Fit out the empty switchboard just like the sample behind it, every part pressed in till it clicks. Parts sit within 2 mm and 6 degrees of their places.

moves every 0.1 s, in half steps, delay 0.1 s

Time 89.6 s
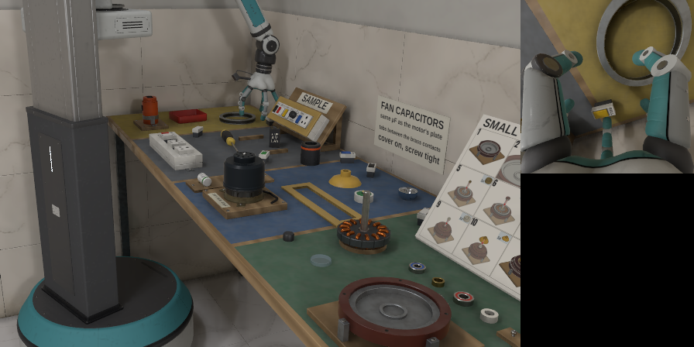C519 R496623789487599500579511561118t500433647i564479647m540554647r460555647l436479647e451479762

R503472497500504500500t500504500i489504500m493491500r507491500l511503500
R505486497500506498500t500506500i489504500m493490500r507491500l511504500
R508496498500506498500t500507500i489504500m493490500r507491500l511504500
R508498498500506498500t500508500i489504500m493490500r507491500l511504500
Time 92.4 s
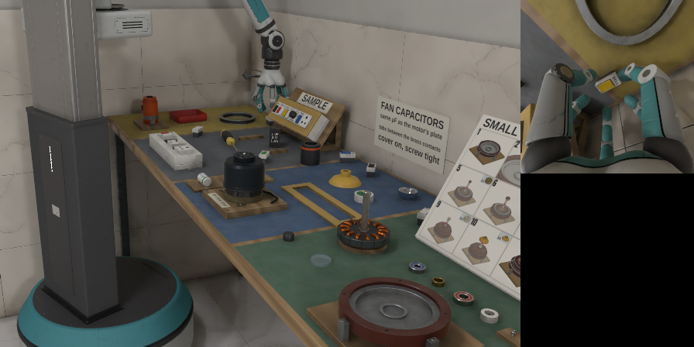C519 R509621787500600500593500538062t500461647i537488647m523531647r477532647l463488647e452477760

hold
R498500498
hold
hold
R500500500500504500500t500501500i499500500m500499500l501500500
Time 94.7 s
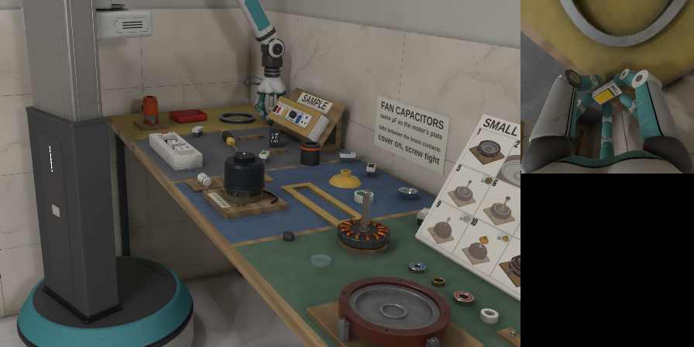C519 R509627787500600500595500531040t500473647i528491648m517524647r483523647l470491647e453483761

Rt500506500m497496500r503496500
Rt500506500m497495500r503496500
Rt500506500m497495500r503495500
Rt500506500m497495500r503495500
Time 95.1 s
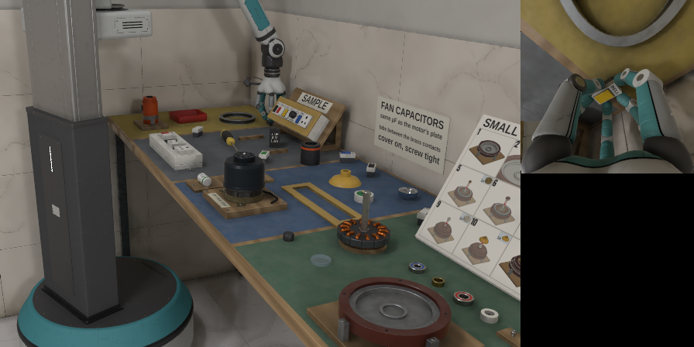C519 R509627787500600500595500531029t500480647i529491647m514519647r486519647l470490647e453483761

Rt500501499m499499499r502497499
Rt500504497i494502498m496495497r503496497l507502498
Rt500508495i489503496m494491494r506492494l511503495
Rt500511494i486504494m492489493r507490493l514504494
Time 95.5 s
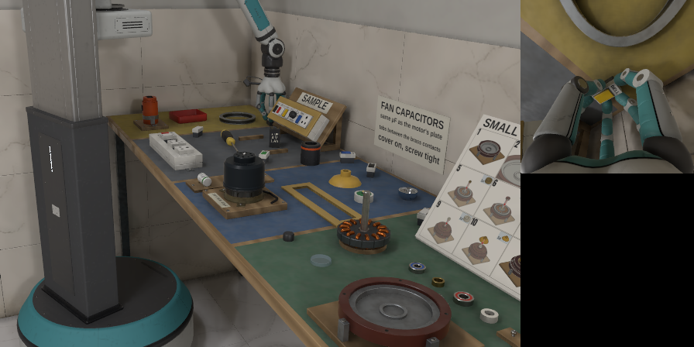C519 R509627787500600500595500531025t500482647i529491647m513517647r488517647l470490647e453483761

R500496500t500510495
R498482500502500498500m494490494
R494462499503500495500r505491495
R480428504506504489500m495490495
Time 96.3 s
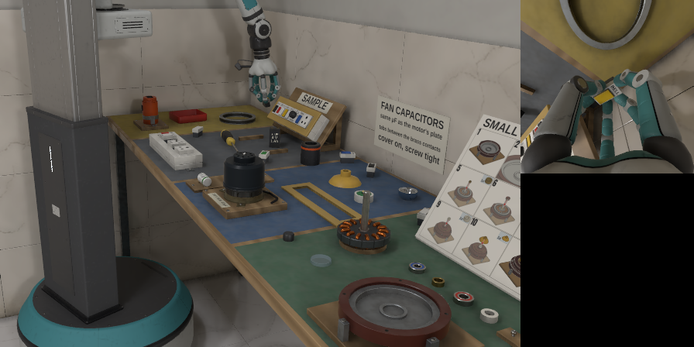C519 R504610789511599506596487526022t500483647i527492646m511516646r489516646l471491646e444460759

R432474519520516479500
R446494516518512488500
R450500517518510490500i487503495m496489495r504490495l513502495
R450500515520508488500
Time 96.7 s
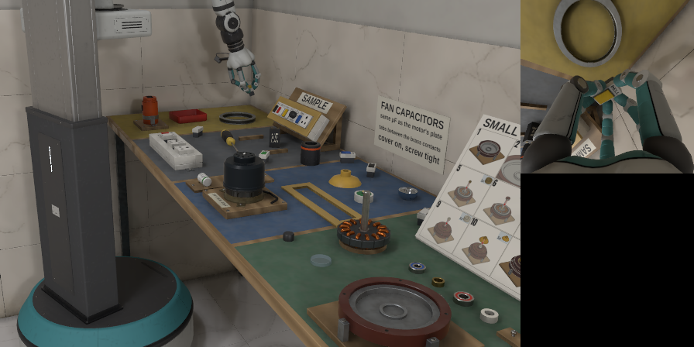C519 R487601795532593520594466508022t500483647i527492646m511516646r489516646l471491646e434449761

R440500517522510487500
R413500525530514489500
R389500534536518496500
R379500538534516505500
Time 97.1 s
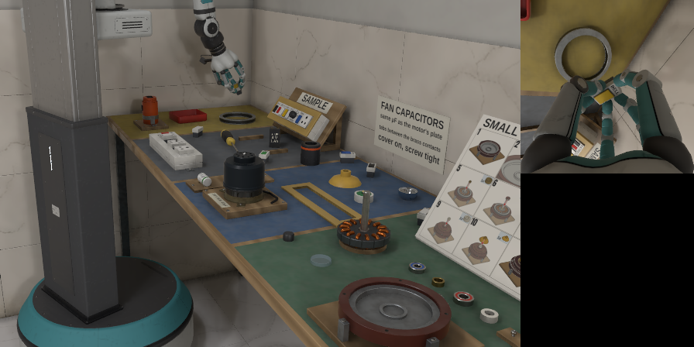C519 R473601800542585533590458492022t500483647i527491646m511516646r489516646l471491646e430448766

R379500538530512514500
R381500538527510521500
R387498537521510522500
R402498531517508521500i487503494m497489495r503491496
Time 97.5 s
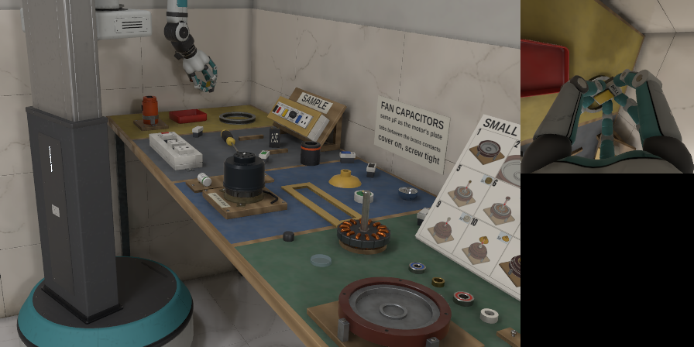C519 R446601809539579547592470474022t500483647i527491646m511516646r489516646l471491646e420450778

R423500525512504520500
R454500514503502516500
R478498505498500509500
hold
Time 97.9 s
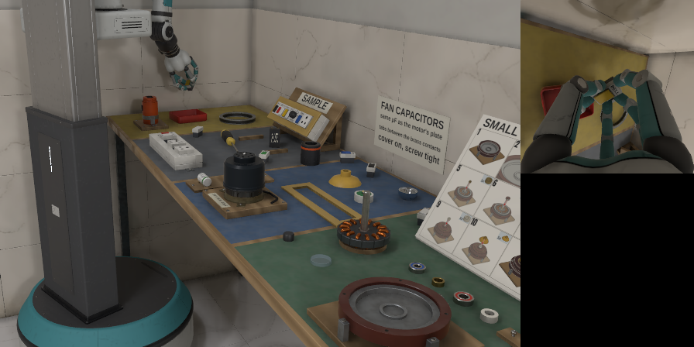C519 R428601815531580552593485467022t500483647i527491646m511516646r488516646l471491646e410449784

R498498498498500502500
hold
hold
R502498498
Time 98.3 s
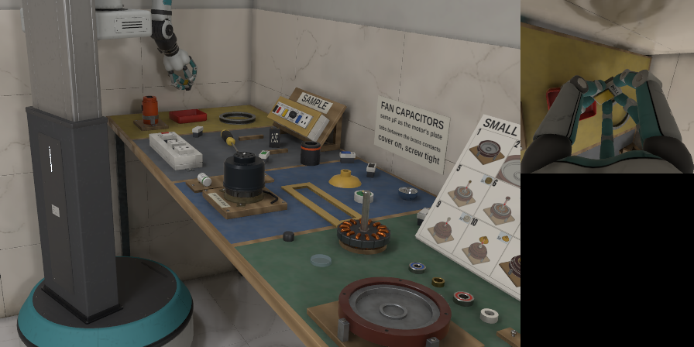C519 R427601816529581551594487468022t500483647i527491646m511516646r488516646l471491646e409448784

hold
R503498497
hold
hold
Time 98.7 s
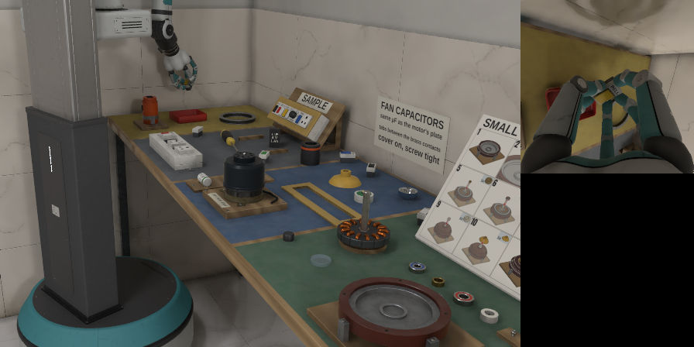C519 R428601816529581551594487468022t500483647i527491646m511516646r488516646l471491646e410448784

Rt500510495m498489495r502491496
B499498500
B497494500
R501498496 B495488500
B493483500
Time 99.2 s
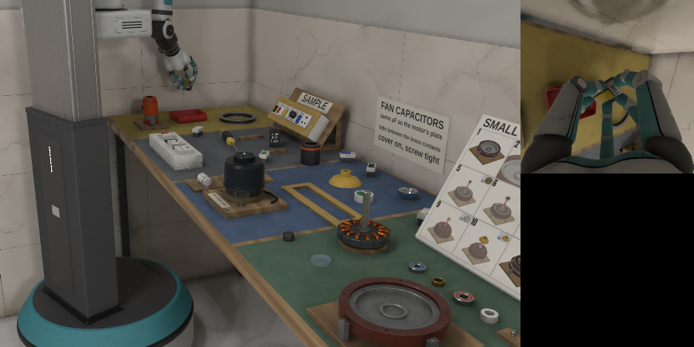C519 R428601814529581551594487468022t500483647i527491646m512516646r488516646l471491646e410448783

B491478501
B489473501
B487468500
B485464500
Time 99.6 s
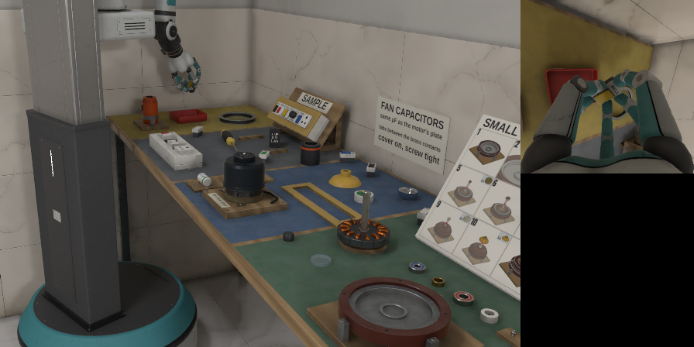C519 R433601804529581551594487468022t500483647i527491646m512516646r488516646l471491646e414448773

B484460501
B482457501
B480453501
B479449501
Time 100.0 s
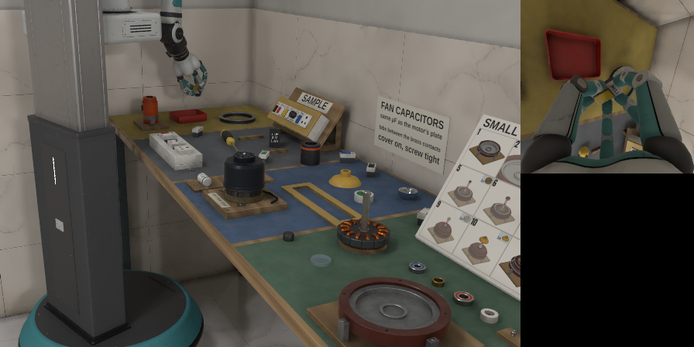C519 R440601788529581551594487468022t500483647i527491646m512516646r488516646l471491646e422448756

Ri486502494m499489496 B478447501
B477445501
B476443501
B476441501
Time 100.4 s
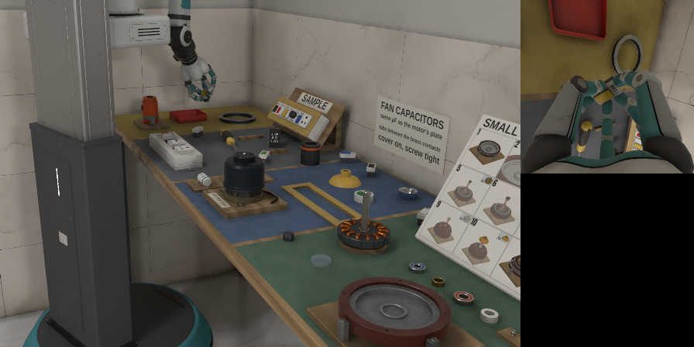C519 R451601762529581551594487468022t500483647i527491646m512516647r488516646l471491646e432448733

B475440501
Rr501492497 B475439501
B475440501
B476441501
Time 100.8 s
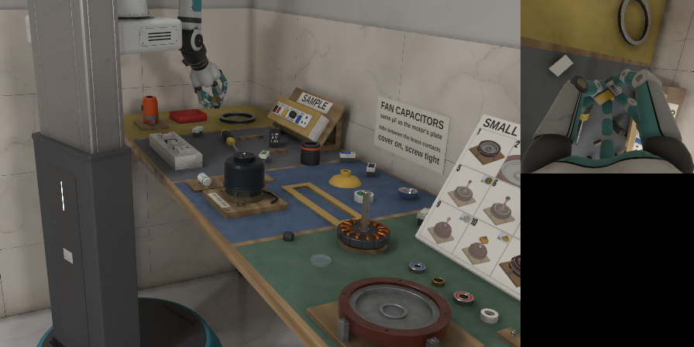C519 R462601735528581551594487469022t500483647i527491646m512516647r488516646l471491646e443448707

B476441501
B476442501
B477445501
B478447501
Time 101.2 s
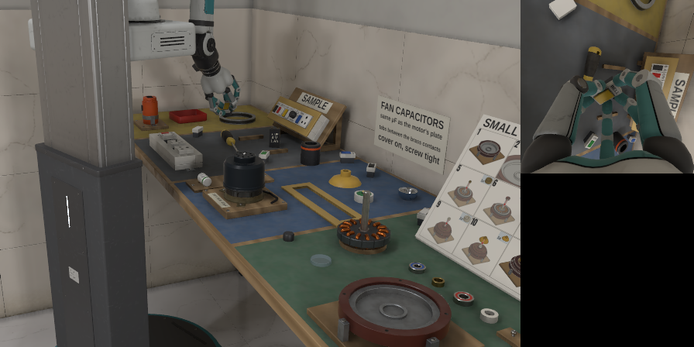C519 R473601710528581551594487469022t500483647i527491646m512516647r488516646l471491646e454449681

B479450501
B480453500
B482456500
B484460501
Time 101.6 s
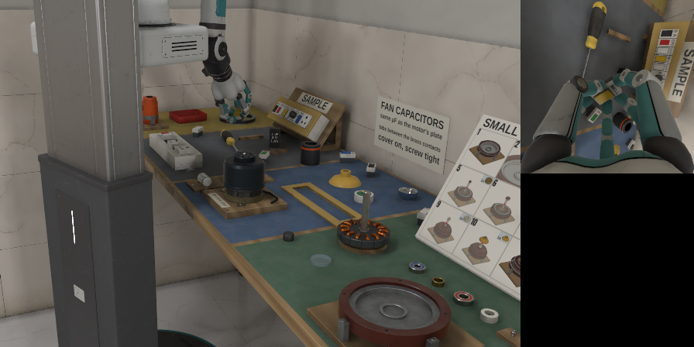C519 R483601688528581551594487469022t500483647i527491646m512516647r488516646l471491646e464449659

Ri487503494m499490495l513501495 B485465501
B487469500
B489474500
B491479501
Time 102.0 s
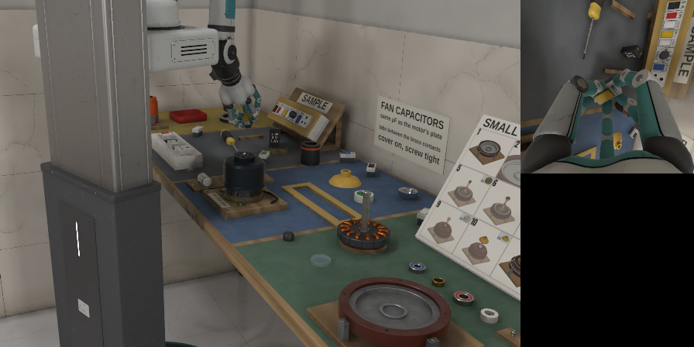C519 R489601673528581551594487469022t500483647i527491646m512516646r488516646l471491646e471449643

B493484501
B496488500
B498494500
hold
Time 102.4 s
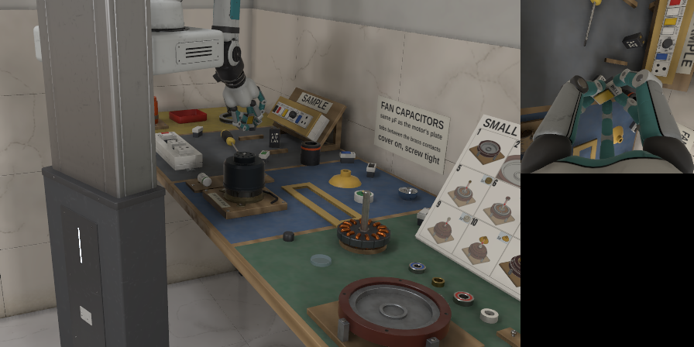C519 R492601667528581551594487469022t500483647i527491646m512516646r488516646l471491646e474449635

hold
hold
hold
hold
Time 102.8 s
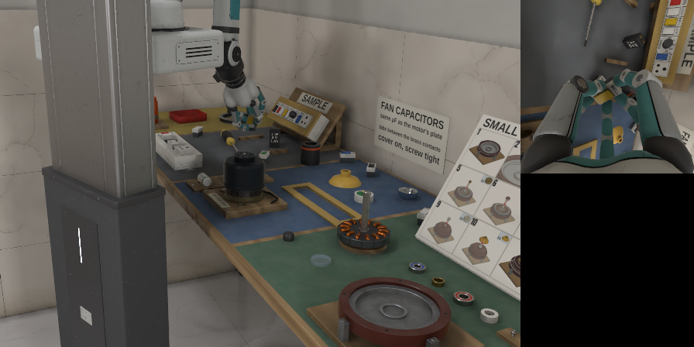C519 R492601668528581551594487469022t500483647i527491646m512516646r488516646l471491646e475449635

R494494499502502502500
R479490509506506507500
R453484520510514518500
R429478530512522528500
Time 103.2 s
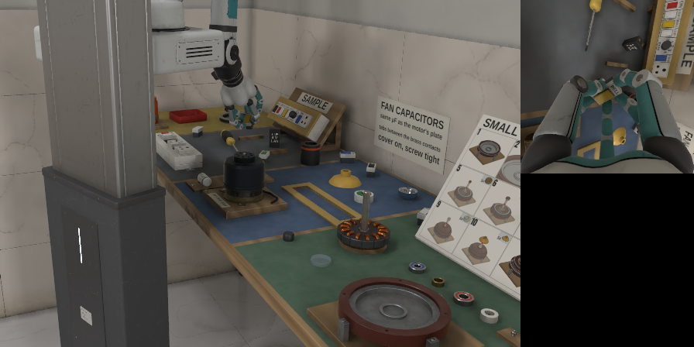C519 R489600669526581553594492466022t500483647i527491646m512516646r488516646l471491646e473448635

R410478538508526537500
R401482542501528541500
R398490540486532542500
R399496536474532542500
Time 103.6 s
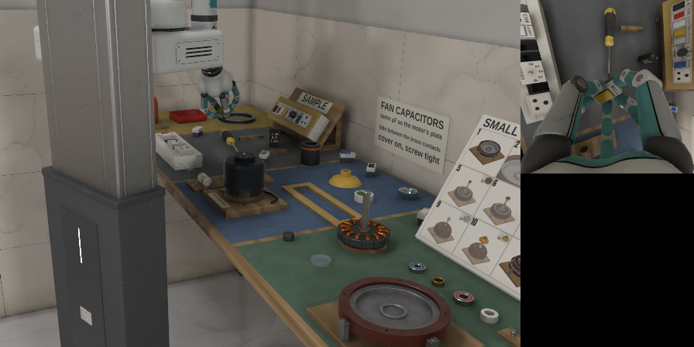C519 R471596677516584552585515449022t500483647i527491646m512516646r488516646l471491646e458442636

R414498529472530533500t500511494m499491496r500492497l514500495
R433500521472526520500
R436502518473522518500
R440504515477520515500
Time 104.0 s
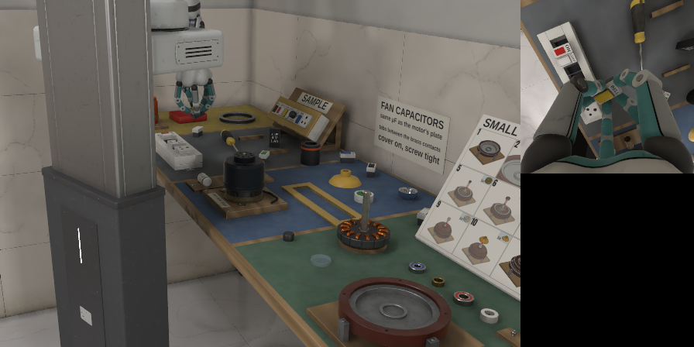C519 R449597684504596529564520426022t500483647i527491646m512516646r488516646l471490647e446439635

R451510511479518509500
R459514509482516504500
R459518509484516503500
R459520509484516503500
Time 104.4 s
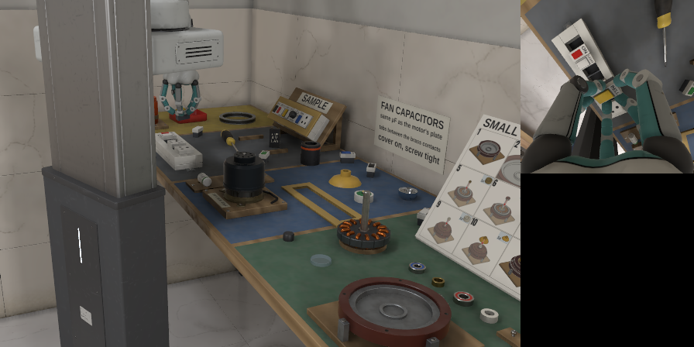C519 R439600686501599514552511416022t500483647i527491646m512516646r488516646l471490647e440443639

R464530506484514503500
R470542504484512501500
R480540502488508501500
R492526500
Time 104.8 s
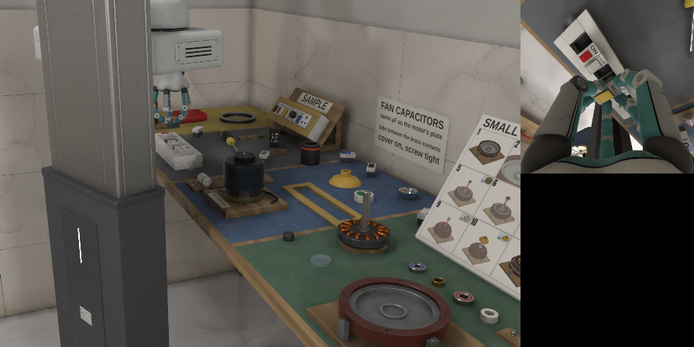C519 R431608688500600501544501410022t500483647i527491646m512516646r488516646l471490647e435450645

R499510496
R501502496500500500500
Ri486502494r501492497l513502495
hold
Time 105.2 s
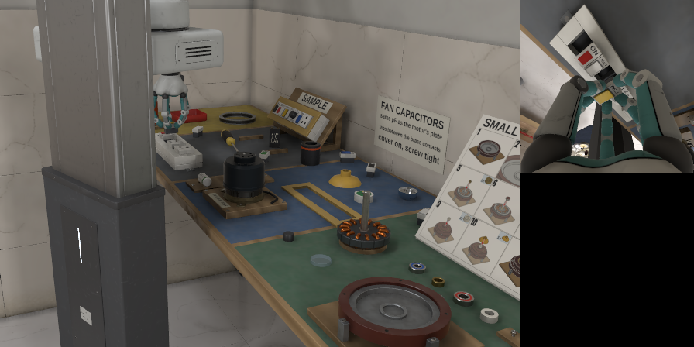C519 R431611687500600500543500410022t500483647i527491646m512516646r488516646l471490647e434454647

hold
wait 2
R500496498
R498496498
hold
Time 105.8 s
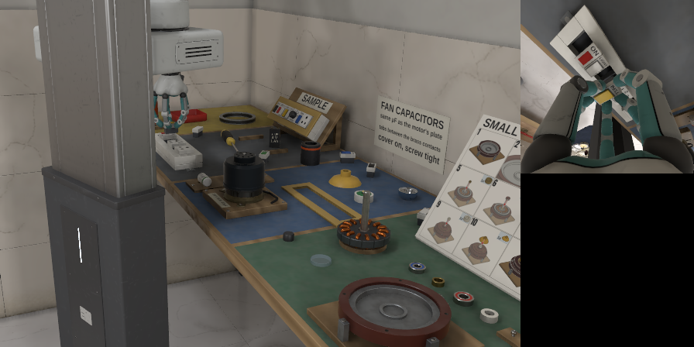C519 R431611688500600500543500410022t500483647i527491646m512516646r488516646l471490647e434454647

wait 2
R500498500
R499500504
R497506507
R497514507
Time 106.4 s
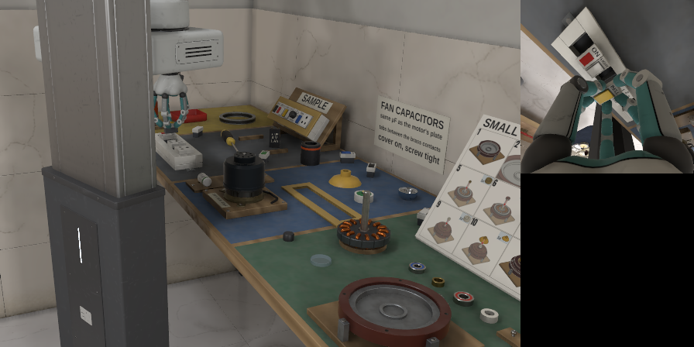C519 R430611688500600500543500410022t500483647i527491646m512516646r488516646l471490647e434454648

R499518504i486501494m499491497
R498520502
R500516498
R500510498
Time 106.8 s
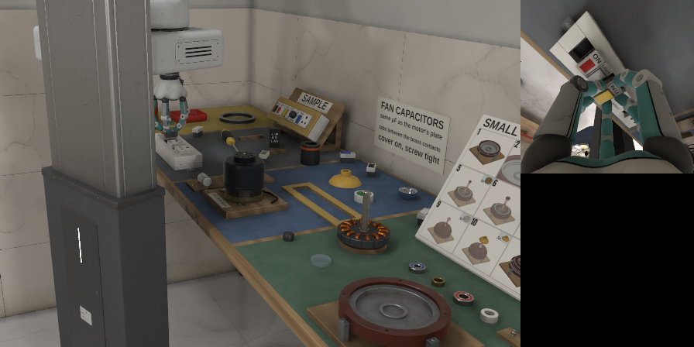C519 R430615690500600500543500410022t500483647i527491646m512516646r488516646l471491647e434458650

R502504498
hold
hold
hold
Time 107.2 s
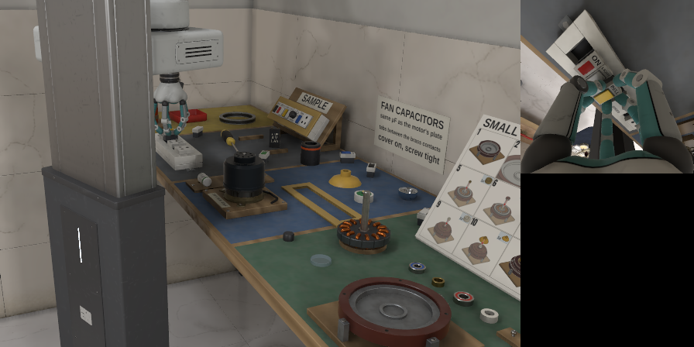C519 R430617690500600500543500410022t500483647i527491646m512516647r488516646l471491647e434460651

R500498498
R498500498
R498504498
R500506498
R501506496
R501506496
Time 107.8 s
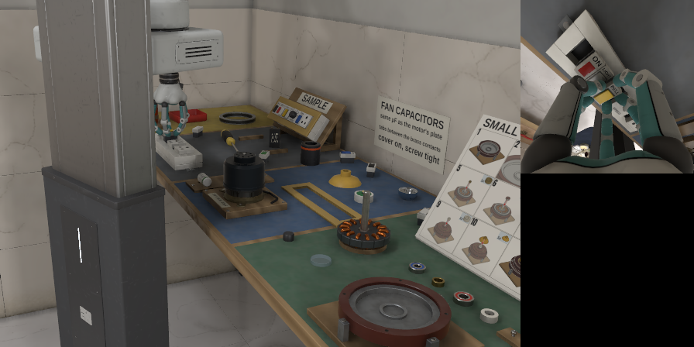C519 R430618690500600500543500410022t500483647i527491646m512516647r488516646l471491647e434461651

R499504496
R499504496
Rr502492497l514502494
R501504496500500500500
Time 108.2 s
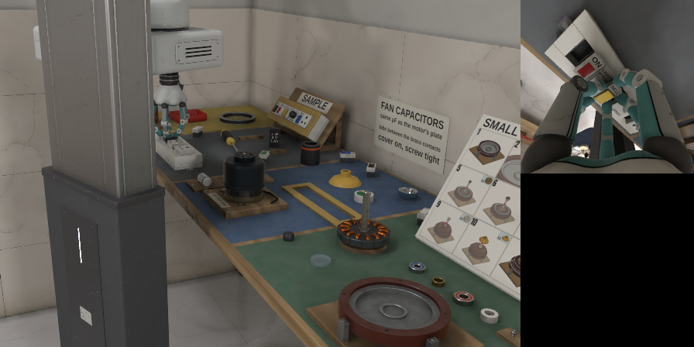C519 R430618690500600500543500410022t500483646i527491646m512516647r488516646l471491646e434461652

hold
R500498498
hold
hold
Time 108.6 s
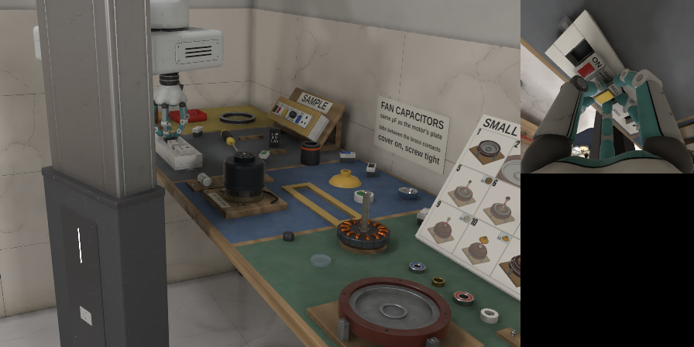C519 R430618690500600501543501410022t500483646i527491646m512516647r488517647l471491646e434461652

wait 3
Rt500508496i489501496m499493497r501493497l511500496
R501498496500498500500t500503499i496500499m500497499r500497499l504500499
Rt500499500i501500500m500501500r500501500l499500500
hold
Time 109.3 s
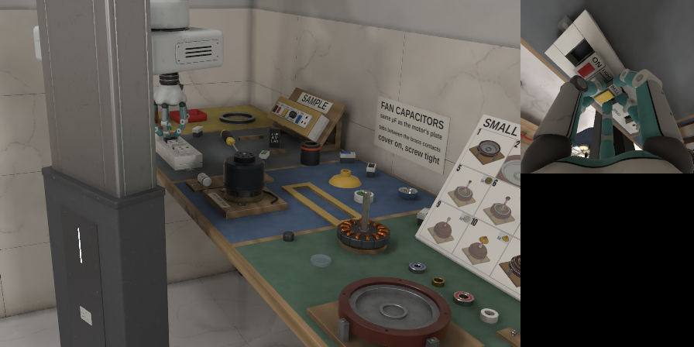C519 R430618690500600500543500410023t500483646i528491646m512517647r488517647l471491646e434461652

R500500498t500499500m501501500r499501500
Ri500499500l499499500
R500496498t500497500i502499500m502502500r498502500l498499500
R500490498t500490500i507497500m506506500r494506500l494497500
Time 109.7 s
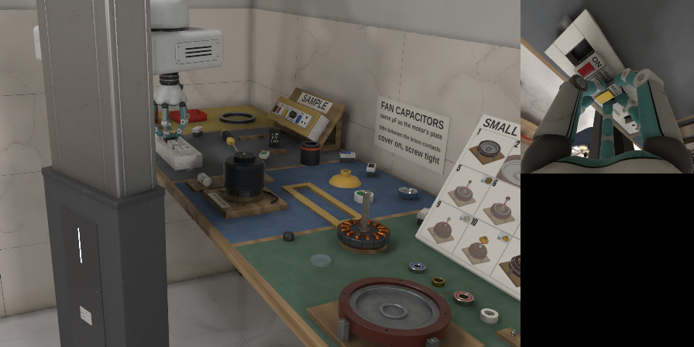C519 R430618690500600500544500410026t500482646i529491646m512518647r488519647l469491647e434461652

R499480496502500502500t500485500i510496500m507509500r493508500l491497500
R500472498506498501500t500485500i512496500m508510500r492510500l489496500
R500470508514492499500t500487500i511496500m507510500r493510500l489496500
R497474517518486500500t500489500i511497500m507509500r493510500l489496500
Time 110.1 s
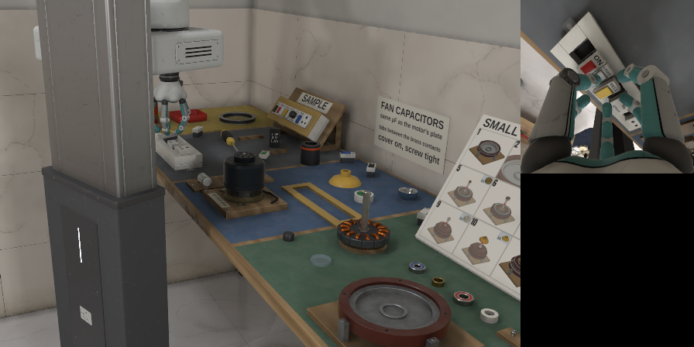C519 R430615690500600502544502410047t500468647i537488647m519526647r481525647l462488647e434458650

R496480528522478499500t500489500i511496500m507509500r493510500l489496500
R495486536524472499500t500489500i512496500m507510500r493510500l488496500
R495490532520474498500t500490500i510497500m506509500r494508500l490497500
R496494528516480499500i506498500l494498500
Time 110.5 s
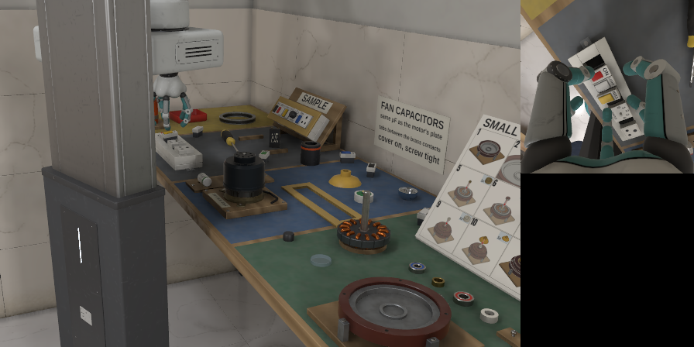C519 R429611697498598518558516420074t500454647i550483647m526536647r473537647l449484647e434454647

R497502517510486498500i502500500l498499500
R499512506504494499500i499500500l501500500
R500518500i498501500l502501500
R502522498i497501500l503501500
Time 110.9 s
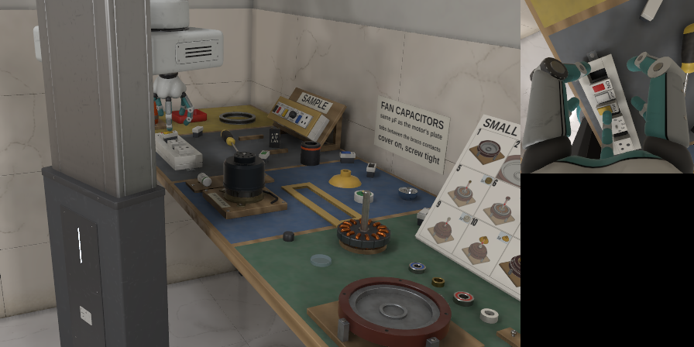C519 R428611702498597525566520428087t500448647i556482647m530542647r470541647l444482647e433456649

R503526493i497501500l503501500
R501530494i497501500r496503501l503501500
R501532494i497501500r494505502l503501500
R501536496i497501500r492507504l503501500
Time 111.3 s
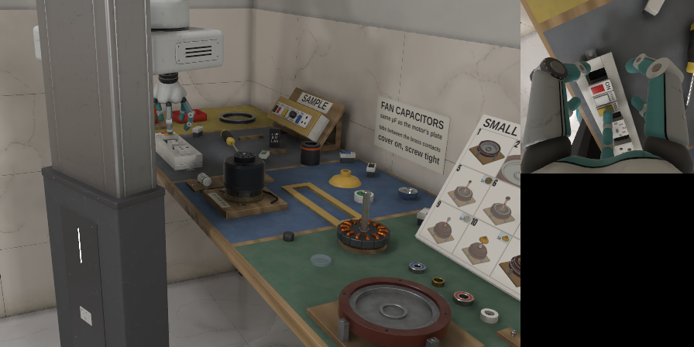C519 R428615701498597524566520428083t500448647i553483647m530542647r475537643l447483647e433459650

R500534500r489511506l503501500
R501530504506500501500r486514509
Rr484517509
Rr483518509
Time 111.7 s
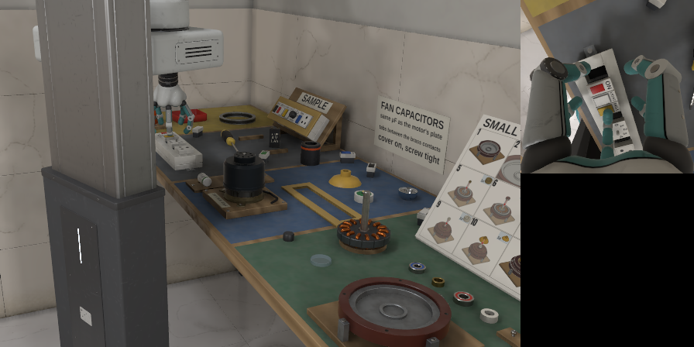C519 R428618700498597523567518428080t500448647i550484647m530542647r477533640l450484647e433461652

Rr482521509
Rr481521509
R500524502r481521508
R500516500r480522507
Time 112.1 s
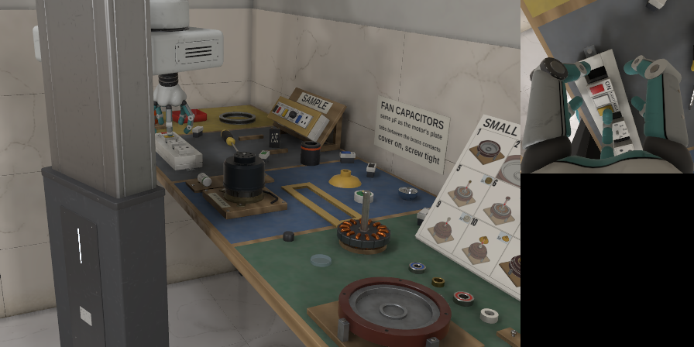C519 R428617700498597522567518428081t500448647i550484647m530542647r476534642l450484647e433461652

R500502500r480522506
R501474496513500501500r480522504
R504450491519500502500r481520502
R513446485529498500500r491510499
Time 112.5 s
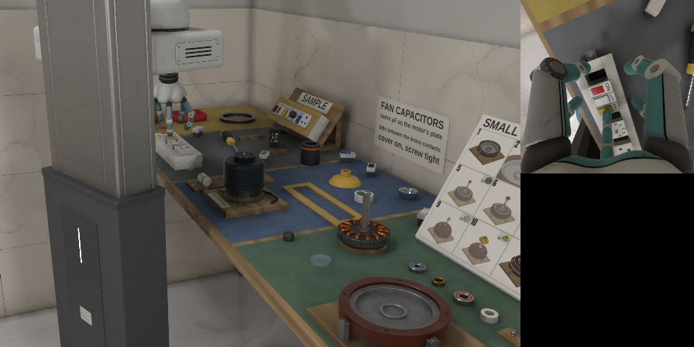C519 R428614701498597525567520428092t500448647i550484647m530542647r465546650l450484647e433458650

R528458480536494498500t500502500i498501500m499498500r494511497l502501500
R553480472541490491500t500505500i495502500m497495500r501503498l505502500
R576494465539486483500t500508500i492503500m495493500r504498498l508503500
R597500457529484475500t500511500i490503500m493491500r506494499l510503500
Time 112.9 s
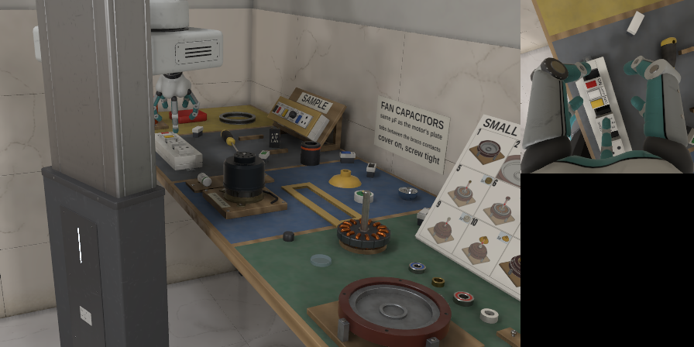C519 R434605698498588548571535438102t500450647i548484647m530541647r454561648l451484647e437451645

R610500450518484470500t500511500i489503500m493491500r506493500l511503500
R616500449507486466500t500505500i495501500m497495500r506492500l506502500
R616498449499486465500t500504500i495502500m497496500r507491500l505502500
R616498449494488464500i497501500r507491500
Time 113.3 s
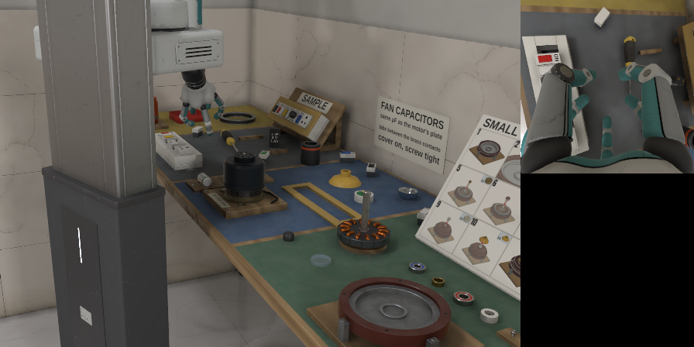C519 R458605688509579561584526453079t500462647i538488647m523531647r461553647l462488647e452454647

R616500450490488465500r506491500
R616500450489490466500r506491500
R616498450487490468500r507491500
R616498449483488469500r507490500
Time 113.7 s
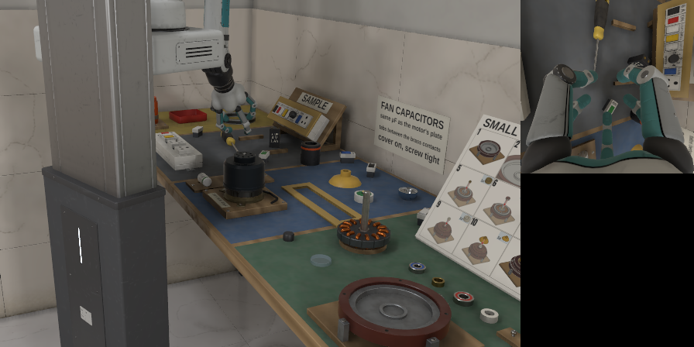C519 R485605677524578557592501461068t500463647i535489647m521529647r469543647l465489647e470454642

R616498449481488469500r507490500
R616500450479488470500t500503499i496501499m498497499r501498499l504501499
R616500450479488470500t500501500i499500500m500500499r504495500l501500500
R616498450478486472500t500499500i501500500
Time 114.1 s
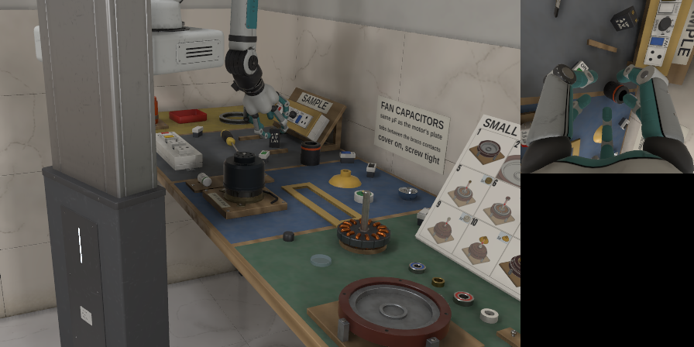C519 R508605668535579550593478470060t500463647i535489647m521529647r476533647l465489647e486454632

R616498449476484474500t500499500i502500500l499499500
R616498450475484477500t500499500
R616498450473482477500
R616498450471480478500
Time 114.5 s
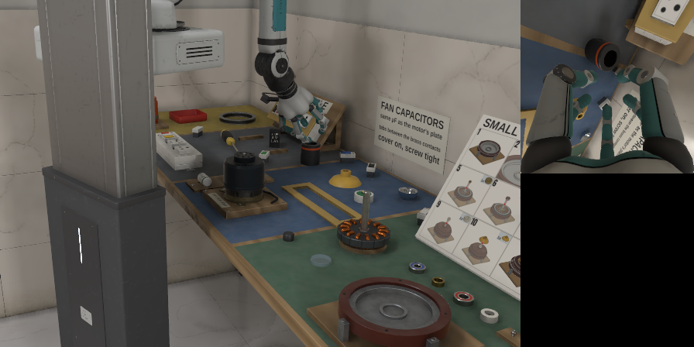C519 R537605655547579540588453489057t500464646i535489646m521529646r478530647l466489647e498455622

R616500450471480480500
R610506452471480482500
R603512455472480484500
R584516463477482489500
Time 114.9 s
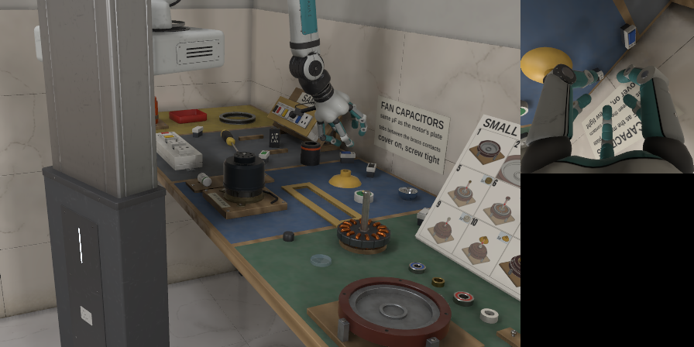C519 R563606644553579531579441515057t500464646i535489646m521529646r479529647l466489647e507458612

R560516473482486494500
R535512484485492505500
R517504492487498515500
R503500497492500512500
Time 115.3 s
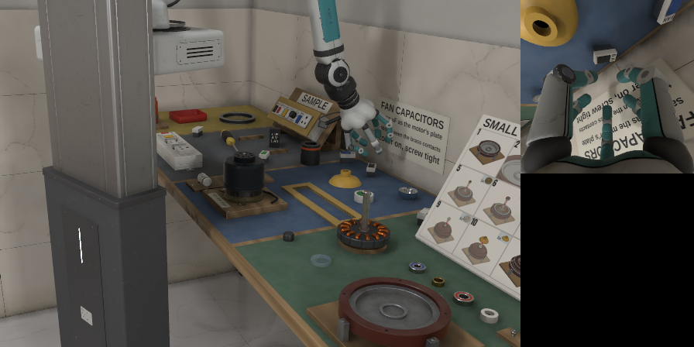C519 R578610638552581525575442532057t500464646i535489646m521529646r479529647l466489647e513463607

R500498500
hold
hold
hold
hold
